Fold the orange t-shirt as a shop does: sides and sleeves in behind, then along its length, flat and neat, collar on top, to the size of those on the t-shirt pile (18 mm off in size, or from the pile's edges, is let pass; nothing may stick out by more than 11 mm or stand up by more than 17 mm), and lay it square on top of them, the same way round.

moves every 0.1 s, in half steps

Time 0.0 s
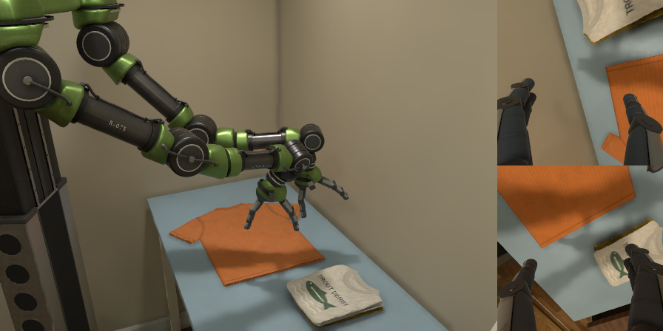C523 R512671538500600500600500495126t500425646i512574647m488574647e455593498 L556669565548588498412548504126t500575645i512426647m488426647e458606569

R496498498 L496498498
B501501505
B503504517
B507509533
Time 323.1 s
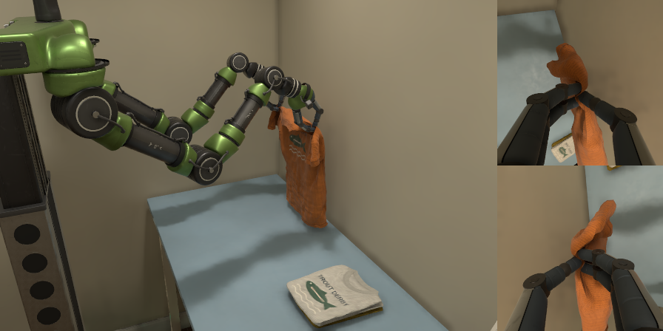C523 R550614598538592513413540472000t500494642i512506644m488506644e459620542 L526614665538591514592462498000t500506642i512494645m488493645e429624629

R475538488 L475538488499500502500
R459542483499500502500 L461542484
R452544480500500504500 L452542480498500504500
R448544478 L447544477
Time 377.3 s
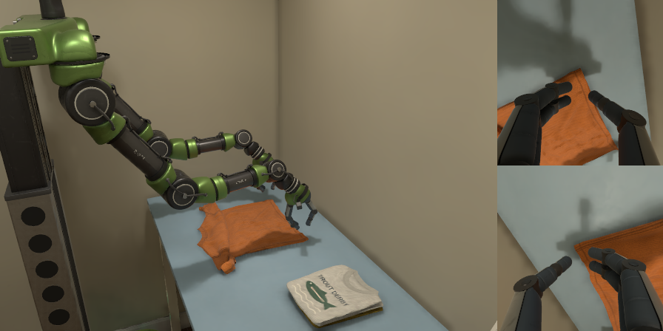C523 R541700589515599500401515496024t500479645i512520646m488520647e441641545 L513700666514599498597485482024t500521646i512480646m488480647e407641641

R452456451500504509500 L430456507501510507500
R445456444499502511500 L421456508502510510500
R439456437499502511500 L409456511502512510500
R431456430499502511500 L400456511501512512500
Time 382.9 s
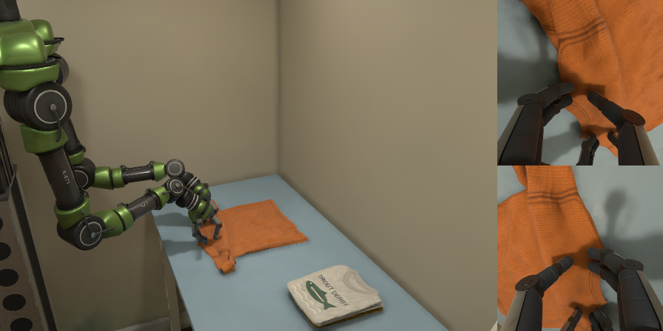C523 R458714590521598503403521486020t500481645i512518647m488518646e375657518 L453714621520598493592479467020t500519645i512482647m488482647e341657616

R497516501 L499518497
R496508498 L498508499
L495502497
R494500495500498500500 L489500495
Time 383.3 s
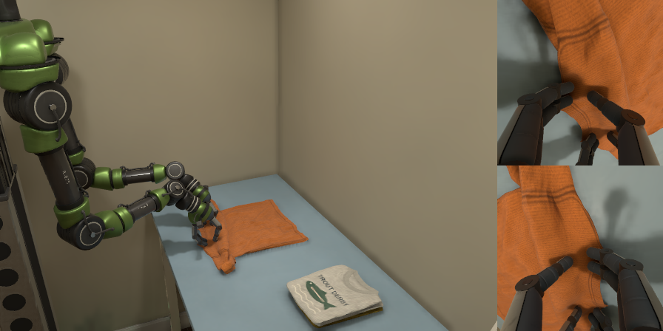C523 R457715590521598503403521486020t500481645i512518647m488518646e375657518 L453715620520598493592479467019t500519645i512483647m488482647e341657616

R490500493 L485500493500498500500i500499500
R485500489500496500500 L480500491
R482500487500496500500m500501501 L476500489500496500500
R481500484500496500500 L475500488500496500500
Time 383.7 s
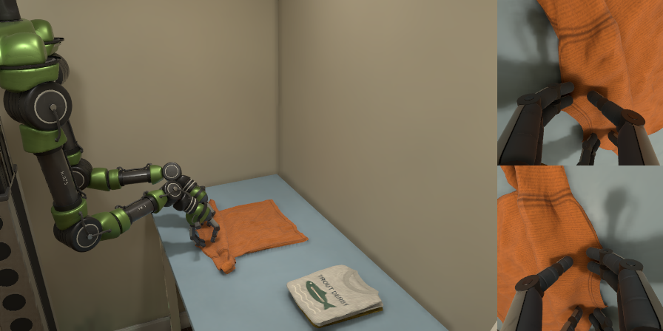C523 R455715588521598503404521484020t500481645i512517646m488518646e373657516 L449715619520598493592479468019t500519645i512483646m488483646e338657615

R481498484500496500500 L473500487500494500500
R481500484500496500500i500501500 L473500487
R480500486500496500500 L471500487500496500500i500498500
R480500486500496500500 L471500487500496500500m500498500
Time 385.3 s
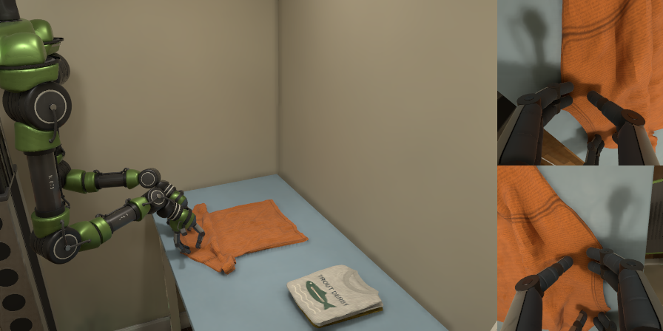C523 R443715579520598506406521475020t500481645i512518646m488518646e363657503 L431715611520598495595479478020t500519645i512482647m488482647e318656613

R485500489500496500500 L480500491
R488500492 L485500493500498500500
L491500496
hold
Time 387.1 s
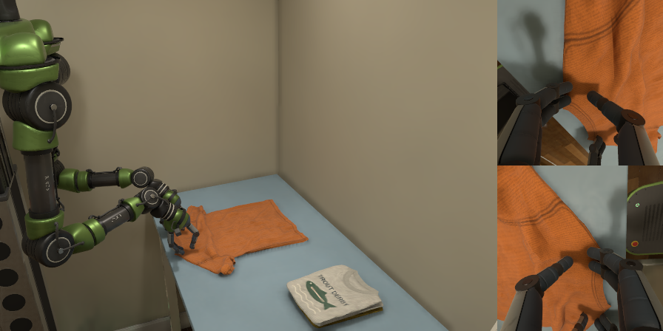C523 R438713576519598505405520474021t500481645i512519647m488520647e360656499 L426713610520598496596480478022t500519645i512481647m488480647e312655613

R505464494498508504500 L498464508500506504500
R508462493498510504500m500499500 L499462511500506504500
R510464487498510504500 L501462516502506505500
R516462485497512505500 L501462522502506505500
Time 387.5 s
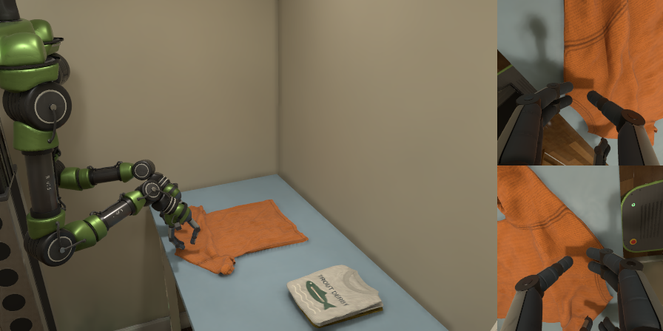C523 R440707575517598504404518479020t500481645i512517646m488518646e361656500 L426707612517598496595482475020t500519645i512481647m488482647e313656613

R525462479499512506500 L502462534502506505500
R535460472499514506500i500501500 L501462545502508505500
R545462464499514506500 L504462557501508507500
R555462457498516508500t500499500m500501500 L506462569503508508500t500501500
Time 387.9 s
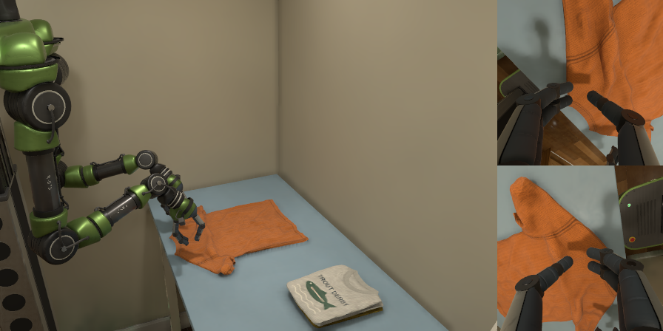C523 R445700570514599502402514486020t500481645i512518646m488518647e362657503 L426700619514599496595486471020t500519645i512481647m488482647e317656612

R567462451498518508500 L507462580503508508500
R574462446498518508500i500501500 L508462592503508508500i500499500m500499500
R583462439498520508500 L509462604503510508500
R590462434498522508500t500499500 L510462612504510511500t500501500
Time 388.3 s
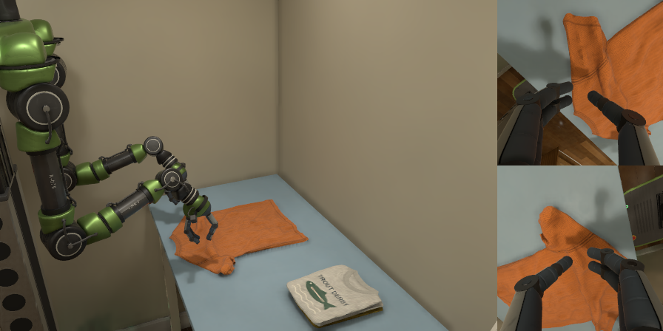C523 R457694561509600501400509497022t500480645i512519646m488519647e367657509 L428694634509600497594490466022t500520645i512481647m488481647e327657613

R597462428498522508500 L511462620504510511500
R600462427498522508500 L512462622504508511500
R594464431500520509500 L511466615505508509500
R581470438501518507500i500501500m500501500 L508470601506508507500m500499500
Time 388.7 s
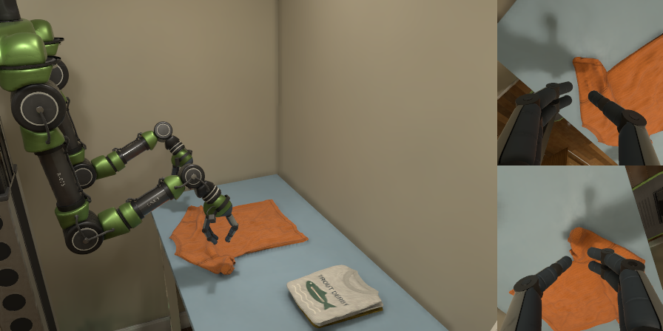C523 R473688549503600500400503510023t500479645i512519646m488519647e379657515 L430688654503600498592496461023t500521645i512481647m488481647e341657620

R559478453500514504500 L505478575504506506500
R539484467499510502500 L501484549
R519490482499506502500 L499490526
hold
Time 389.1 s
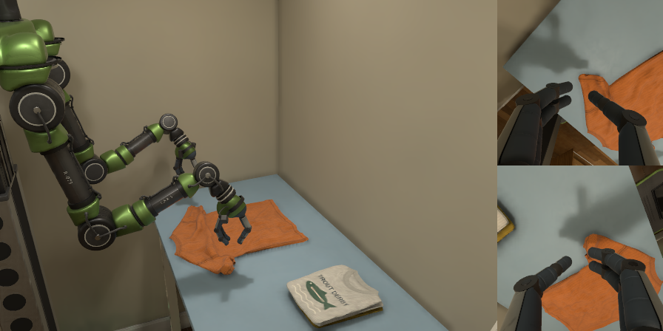C523 R482685543500600500401500516024t500479645i512520646m488520647e387655517 L431685665500600499591499459023t500521645i512481647m488480647e347655625

hold
hold
hold
R499500502500502500500 L498500495502504501500t500501500i500498500m500499500
R501502507500506500500 L496502489502508501500
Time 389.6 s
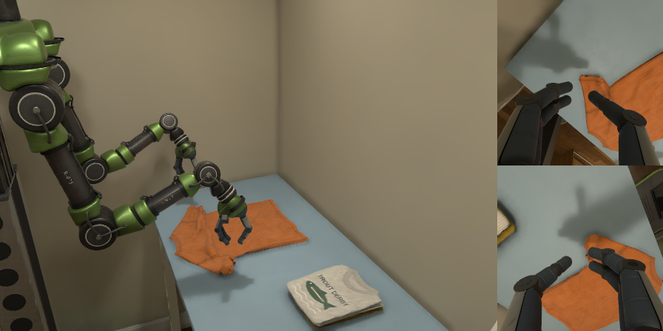C523 R482685543500600500401500517024t500479645i512520646m488520647e387655517 L431685665500600500591500458024t500521645i512480647m488480647e347655625

R502504514500514500500 L494506480500514500500t500501500
R503508521501522498500 L492508470500520500500
R505512531501530498500 L490510460500528500500
R508514539501536498500 L487512452500534500500
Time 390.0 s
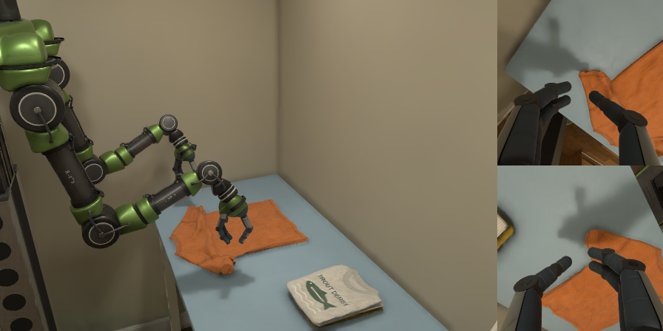C523 R483686546500600500404500528024t500479645i512520646m488520647e389655519 L431687661500600500586500449026t500522645i512479647m488479647e346656624

R509514542500540500500 L485514447500540500500
R510514544500542500500 L487516443500542500500
R510516544500544500500 L487516443500542500500
R510516544500544500500 L487516443498540499500
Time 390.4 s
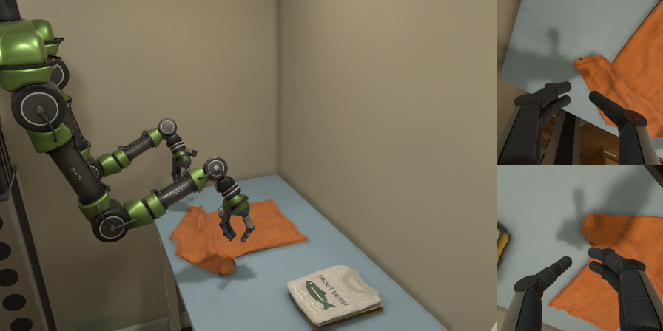C523 R485689553500600500413500550024t500479645i512520646m488520647e395653524 L428689652500600501571501430026t500522645i512479647m488479647e344656621

R510514544500544500500 L485516442498540499500
R508514544500542500500 L485516442500542500500
R508514545500542500500 L485516442500542500500
R508516545500542500500 L485514442499542502500
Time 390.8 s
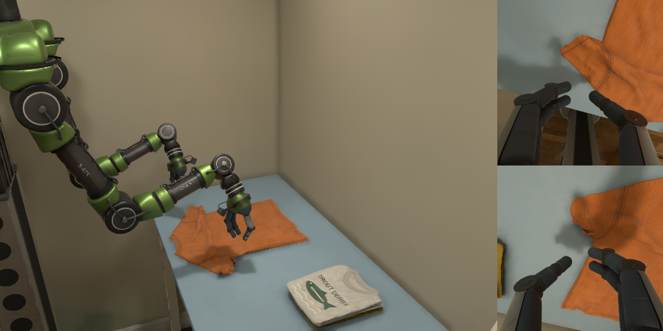C523 R487692561500600500429500570024t500479645i512520646m488520647e401649530 L426692642500600501552500415026t500522645i512479647m488479647e341657619

R509516546500544500500 L487514443499540502500
R510516544500544500500 L487516443499542502500
R510514544500544500500 L487516443500542500500
R510514544500542500500 L485516442498542499500
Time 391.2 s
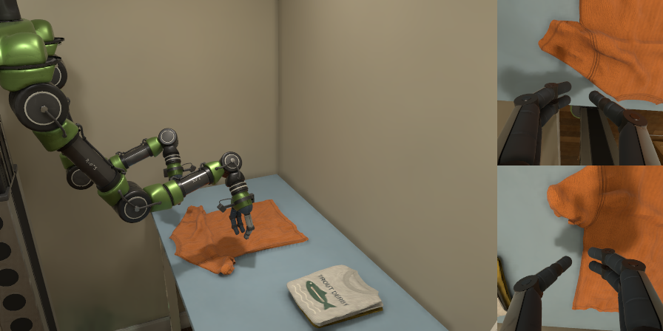C523 R489695569500600500449500586024t500479645i512520646m488520647e408645536 L424695633500600501530501405026t500522645i512479647m488479647e340657618

R510514544500542500500 L485516442498540499500
R508514544500540500500 L486514445500538500500
R507512536500536500500 L487512452500536500500
R505510531500532500500 L488510459500530500500
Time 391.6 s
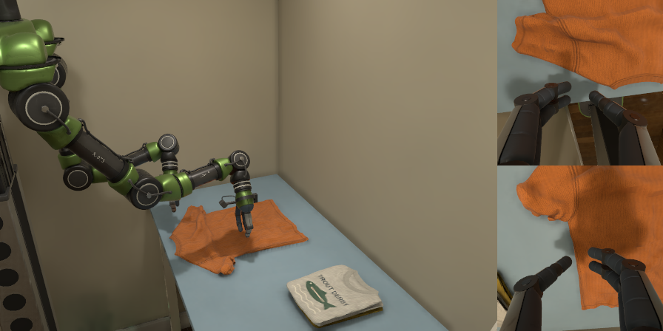C523 R491698576500600499471501596024t500479645i512520646m488520647e415638543 L421698624500600501507501400026t500522645i512479647m488479647e338657616

R503508521501522498500 L492508470499522502500
R502504514501516498500 L494506480499514502500
L497502488
hold
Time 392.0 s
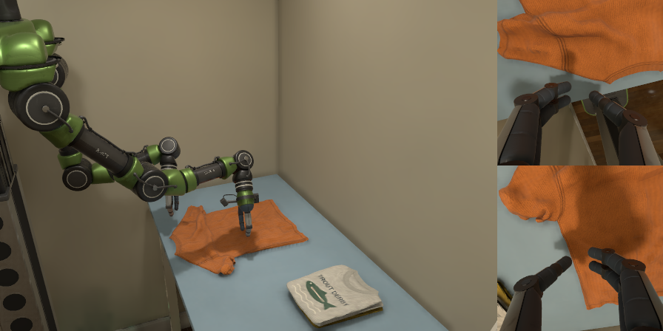C523 R492699580501600500482501598024t500479645i512520646m488520647e419634546 L420699620499600501497501400026t500522645i512479647m488479647e338657616

hold
hold
B500500501
B504497507
B511491518
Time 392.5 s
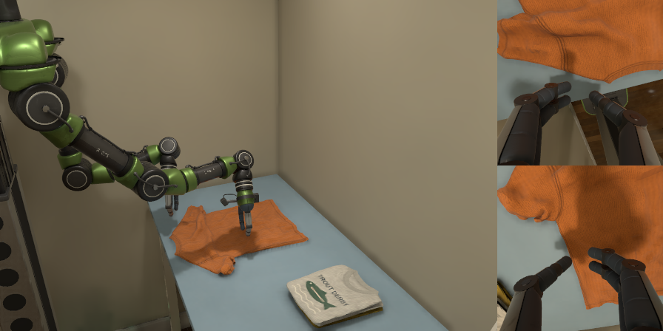C523 R492699581501600500482500598024t500479645i512520646m488520647e419634547 L420699620499600500497500400026t500522645i512479647m488479647e339657616

B519484532
B527478545
B534473556
B540470565
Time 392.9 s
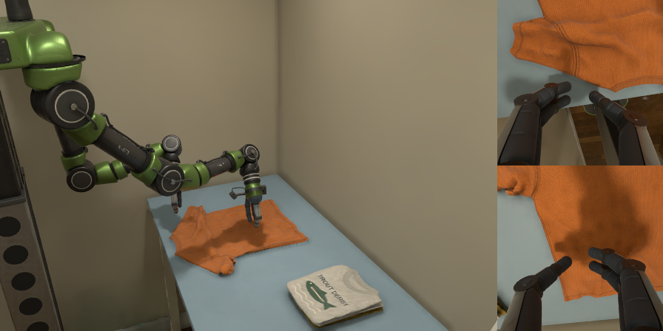C523 R501699596501600500470500595024t500479645i512520646m488520647e433634554 L425699626499600500510500400026t500522645i512479647m488479647e344657612

B544468572
B546466576
B547465577
B546466576
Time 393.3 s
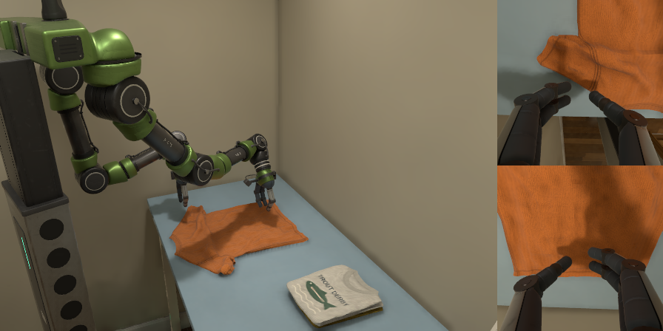C523 R511699626501600500450500586024t500479645i512520646m488520647e454634570 L430699639499600500531500405026t500522645i512479647m488479647e355657608

B544467573
B540470567
B535473558
R495496497500500500500 B529478548
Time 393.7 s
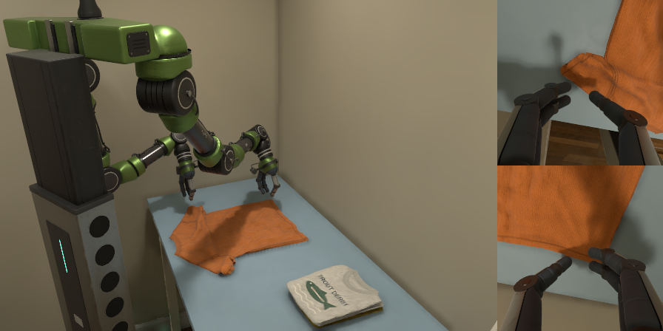C523 R515699655501600500434500575024t500479645i512520646m488520647e469634588 L433699651499600500549500413026t500522645i512479647m488479647e364657606

R495496497 B521483536
R495496497 B513489523
B505495510
hold
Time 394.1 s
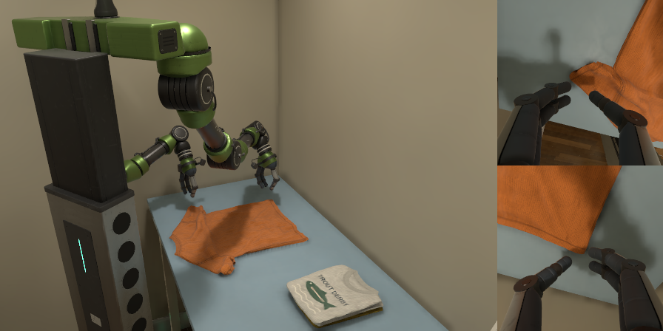C523 R514699666500600500428500569024t500479645i512520646m488520647e474635596 L433699656499600500556500417026t500522645i512479647m488479647e368657605

hold
hold
hold
hold
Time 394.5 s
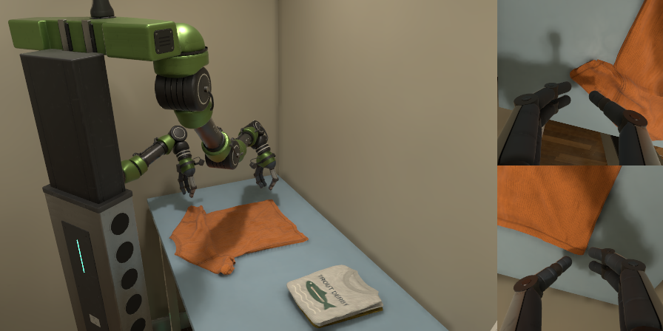C523 R514699666501600500428500570024t500479645i512520646m488520647e474634596 L432699656499600500556500417026t500522645i512479647m488479647e368657605

hold
hold
hold
R500506496500502500500 L500508496
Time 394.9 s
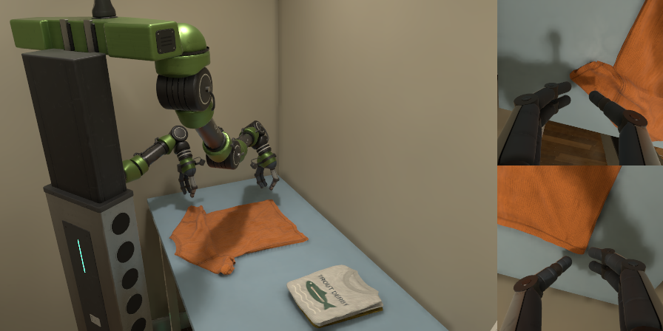C523 R514699666500600500428500570024t500479645i512520646m488520647e474634596 L433699656499600500556500417026t500522645i512479647m488479647e368657605

R502516496500504500500 L504518495501502498500
R505532494500508500500 L509534491501504498500
R506542492500510500500 L511544490
R504548491 L511548490500504500500
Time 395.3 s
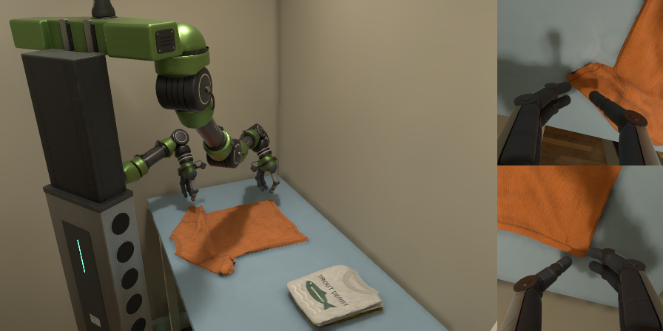C523 R515704665500600500431500572024t500479645i512520646m488520647e475633597 L434704655500600500554500416026t500522645i512479647m488479647e368657605

R503546493502506501500 L509546491
R503542495 L505542494
R503538495 L503538495
R500534496 L502534496
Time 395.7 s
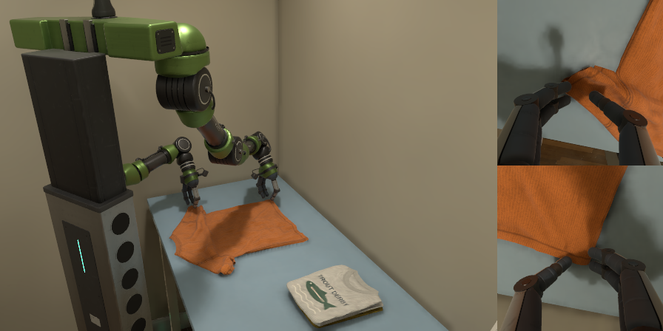C523 R515711665500600500433500574024t500479645i512520646m488520647e476631599 L435711654500600500554500416026t500522645i512479647m488479647e368657605

R500528496 L502530496
R499520497 L499522497
R499512497 L499514497
R499506497
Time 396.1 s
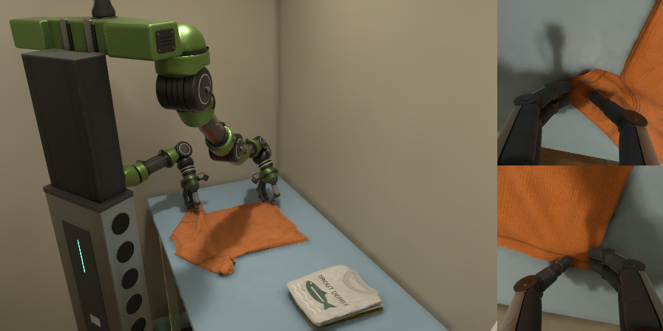C523 R515716665500600500433500574024t500479645i512520646m488520647e477630600 L435716654500600500554500416026t500522645i512479647m488479647e368657605

hold
L499502497
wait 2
Rt500502500i500499500m500498500 Lt500498499i500502499m500502499
R500502496t500507498i500495499m500494499 L500502496t500493498i500506498m500506498
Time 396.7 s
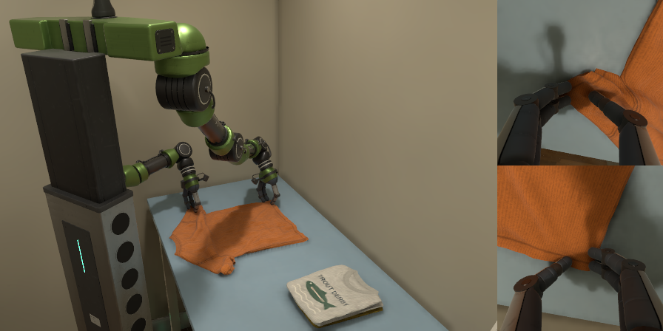C523 R515716664500600500433500574022t500480645i512520646m488519647e477629601 L435716654500600500554500416024t500521645i512480646m488480646e368657605

R503502495t500514495i500489497m500489497 L503502495t500486495i500511496m500511496
R503502493t500521491i500483494m500483494 L503502495t500480491i500516494m500516494
R503502493t500520490i500483493m500483493 L503500495t500478489i500518493m500518493
R503500495t500512495i500489496m500489496 L503500495t500486493i500513496m500513495
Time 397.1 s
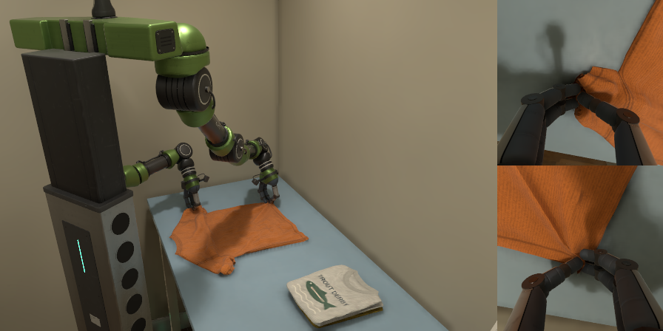C523 R516717664500600500433500574000t500495639i512508643m488507643e477630600 L436717653500600500554500416000t500505638i512492642m488492642e368657604

R503500495t500508497 L503502493t500489495i500510497m500511496
R503500495t500506498i500493498m500493498 L503504493t500490496m500511497
R503502493t500510496i500490497m500490496 L503504493t500487494i500511495m500512495
Li500512496m500513495
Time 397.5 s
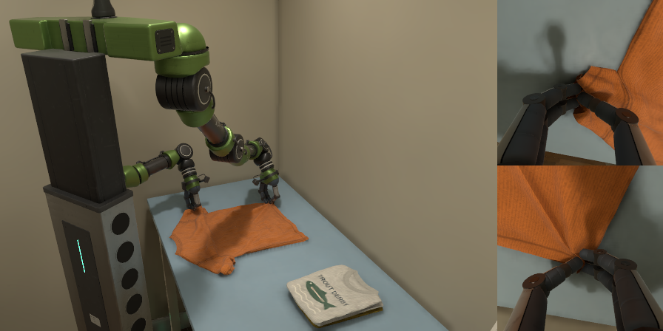C523 R516717663500600501433500574000t500495640i512508644m488507644e477630600 L436717652500600500554500416000t500505640i512493643m488493643e368657604

R503502495t500514493i500486494m500486494 L501502494t500486493i500513495
R503504495t500515492 L501502494m500514494
L501504494t500485492i500514494
Rt500514493 Lm500514493
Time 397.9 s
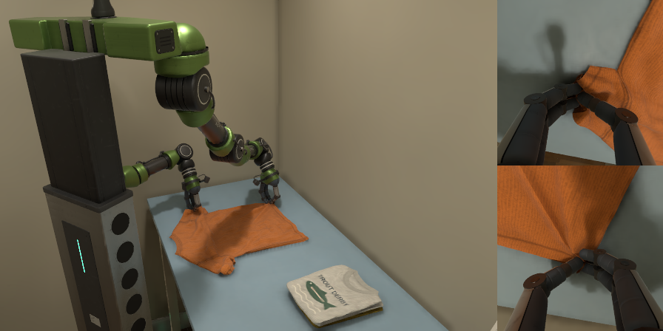C523 R517717663500600501433499574000t500496640i512508644m488507644e477630600 L437717652500600500554500416000t500505640i512493643m488493643e368657604

Rt500515492i500485494m500485493
Rt500516491i500485493 Lm500515493
Ri500484493m500484493
hold
hold
R500502496m500484492 L501502498
hold
hold
Lt500484492
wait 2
R498500495498500499500 L499498497
R498496495 L501494494t500484491i500515493
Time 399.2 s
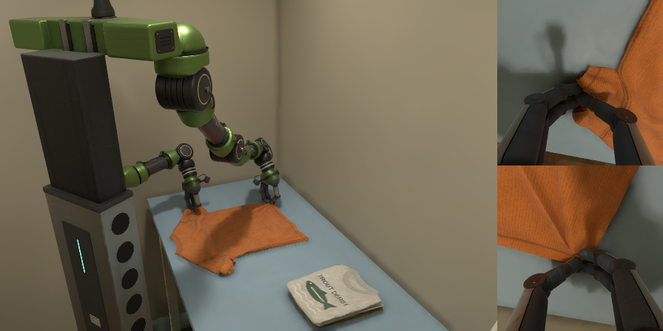C523 R517717663500600501433500574000t500496641i512507644m488507644e477630600 L437717652500600500554500416000t500504641i512493644m488493644e368657604

R501492494497502501500 L501488489m500516493
R502490492 L503480484
R502486490 L506474478
R501484487 L508468473
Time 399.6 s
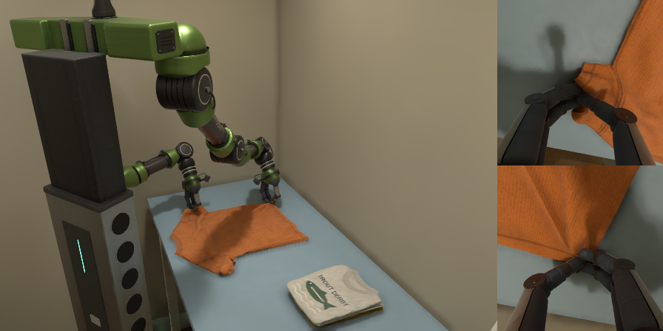C523 R517716662500600499433500575000t500496641i512507644m488507644e477631599 L437714650500600500554500416000t500505641i512493644m488493644e367657603

R502482486 L508462468m500516492
R503480484500502500500 L510456465498498499500
R505480485 L511454461
R505480485 L512454459
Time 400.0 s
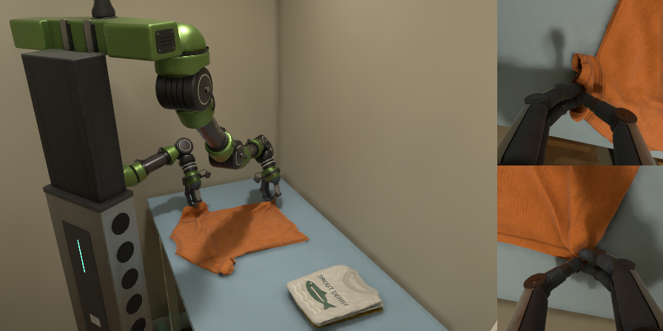C523 R518713660500600499434500575000t500496641i512507644m488507644e477634595 L439707644500600500554500416000t500505641i512493644m488493644e365657601

R505480485500502500500 L513454458500498500500
R505480485 L513454458
R504480482500504500500 L511454457500498500500
R504480482 L511454457500498500500
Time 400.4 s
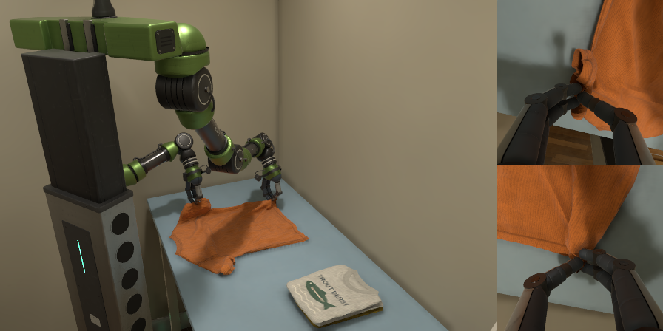C523 R519710658500600499435500576000t500496641i512507644m488507644e476637592 L441701638500600500555500416000t500505641i512493644m488493644e364657600

R505480485 L511456457
R505482485500502500500 L512456459500496500500
R505484485 L512460459
R503484484500502500500 L512462459
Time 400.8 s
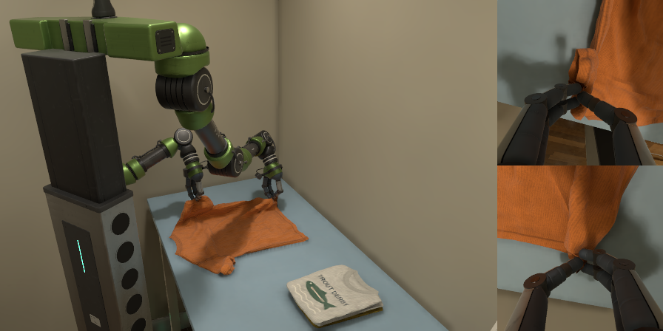C523 R520707655500600499436500577000t500496641i512507644m488507644e476639590 L443692630500600500556500417000t500505641i512493644m488493644e363657599

R503488484 L513470458498498499500
R504490482500502500500 L513476458
R506494483500504500500 L511490457
R506498483 L510502459500498500500
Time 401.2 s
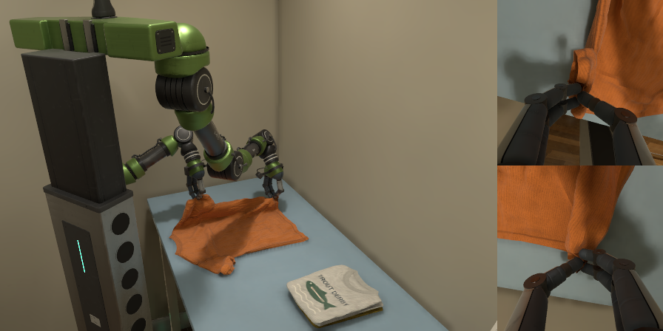C523 R520705652500600499437500578000t500496641i512507644m488507644e476640587 L445688623500600500557500418000t500505641i512493644m488493644e362657599

R505502485 L510516459
R505508485 L512524459500498500500
R505510485500502500500 L511530457500498500500
R505510485 L511532457
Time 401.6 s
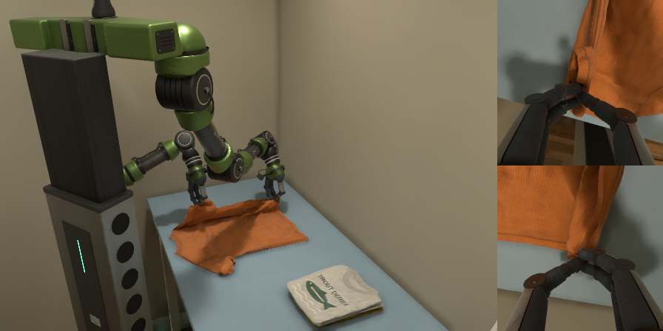C523 R521706650499600499438500578000t500496641i512507644m488507644e476641585 L447691617500600500558500418000t500505641i512493644m488493644e360657598

R503510484501504498500 L511536457
R503512484 L512538459499498497500
R505514485 L512540459
R505514485500502500500 L512540459501496498500
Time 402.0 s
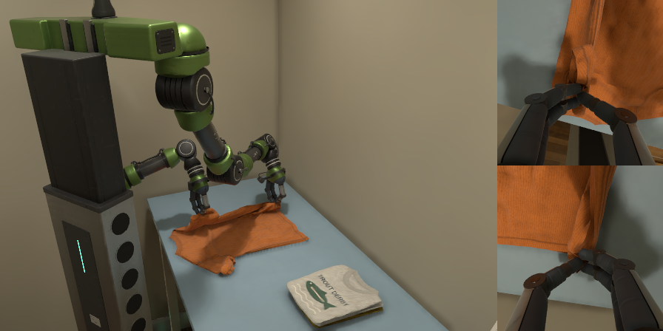C523 R522708648500600500439500579000t500496641i512507644m488507644e476643584 L450698610500600500559500419000t500505641i512493644m488493644e358657598

R506514483 L511540457
R504514482500502500500 L511540457500498500500
R503514484500502500500 L510540459498498499500
R504512486500502500500 L511540461
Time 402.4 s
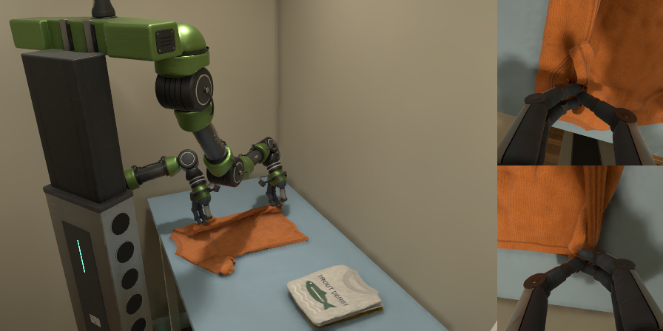C523 R523711645500600500440500580000t500496641i512507644m488507644e476643582 L452705603500600500560500420000t500505641i512493644m488493644e357657598

R504512486500502500500 L511536463
R503512488 L509532467500498500500
R501510489500502500500 L508526473
R500508491 L506522478
